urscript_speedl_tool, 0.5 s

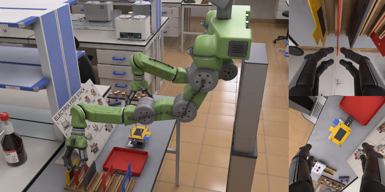R -54 842 1472, 0 100 0, -95 0 -32, 126, tips 18 -74 147, 18 74 147, -18 74 147, -18 -74 146. L -353 940 1076, -14 85 -50, 96 0 -27, 15, tips 19 16 147, 18 -16 147, -18 -16 146, -18 15 146. Base. Camera 1076, -2 48 88, 100 4 0

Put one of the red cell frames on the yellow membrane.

speedl(in_tool([0.000, 0.000, 0.000, 0.00, 0.00, 0.00]), a=5) # right
rq_move(0) # right
set_thumb([0.000, 0.000, 0.000]) # right
set_index([0.000, 0.000, 0.000]) # right
set_middle([0.000, 0.000, 0.000]) # right
set_ring([0.000, 0.000, 0.000]) # right
speedl(in_tool([0.000, 0.000, 0.027, 0.00, 0.00, 0.00]), a=5) # left
rq_move(224) # left
set_thumb([0.000, 0.000, 0.000]) # left
set_index([0.000, 0.000, 0.000]) # left
set_middle([0.000, 0.000, 0.000]) # left
set_ring([0.000, 0.000, 0.000]) # left
set_base([0.000, 0.000, 0.000])
